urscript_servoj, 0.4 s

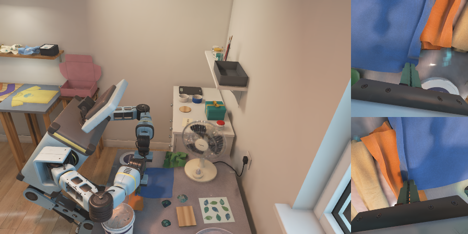R joints 127 43 -96 120 -91 80 -13, 449 -150 18, 0 8 -100, 100 0 0, 4. L joints 123 24 -93 110 -93 83 -4, 454 37 15, 0 -8 -100, -100 1 0, 2. Torso joints 267. Base. Camera 631 -1145 1129, 0 86 -52, 100 3 6
servoj([2.2128, 0.7556, -1.6820, 2.0957, -1.5874, 1.3994, -0.2332]) # right
rq_move(246) # right
servoj([2.1523, 0.4119, -1.6184, 1.9147, -1.6207, 1.4445, -0.0761]) # left
rq_move(251) # left
set_torso([0.267])
set_base([0.000, 0.000, 0.0000])

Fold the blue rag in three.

servoj([2.2096, 0.7717, -1.6798, 2.1567, -1.5914, 1.4063, -0.1873]) # right
rq_move(143) # right
servoj([2.1476, 0.4181, -1.6223, 1.9773, -1.6299, 1.4495, -0.0192]) # left
rq_move(158) # left
set_base([0.000, 0.000, -0.0001])
